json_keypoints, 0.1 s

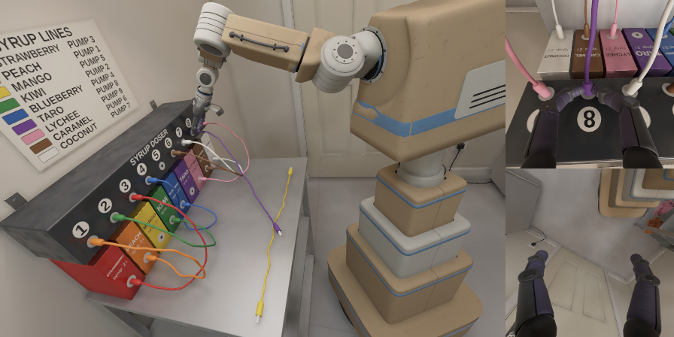R 271 -348 284, 0 0 -100, 0 100 0, 126, tips 0 -74 146, 0 74 147. L 433 659 241, 24 47 -85, -88 47 1, 7, tips 0 9 145, 0 -15 145. Base. Camera -477 569 609, 82 -8 -57, -25 -94 -22
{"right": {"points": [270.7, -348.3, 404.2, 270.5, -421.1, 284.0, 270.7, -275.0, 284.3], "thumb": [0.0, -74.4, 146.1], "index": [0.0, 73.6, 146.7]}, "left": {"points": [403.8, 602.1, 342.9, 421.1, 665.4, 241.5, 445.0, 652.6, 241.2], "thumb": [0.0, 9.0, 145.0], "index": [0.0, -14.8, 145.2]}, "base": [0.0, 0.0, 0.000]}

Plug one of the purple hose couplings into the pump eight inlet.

{"right": {"points": [271.0, -347.4, 404.2, 270.9, -420.5, 284.2, 271.0, -274.4, 284.2]}, "left": {"points": [409.9, 612.7, 341.5, 430.9, 675.1, 240.6, 448.6, 665.7, 240.5], "thumb": [0.0, -19.9, 126.6], "index": [0.0, 27.0, 116.5]}, "base": [0.1, 0.1, 0.000]}
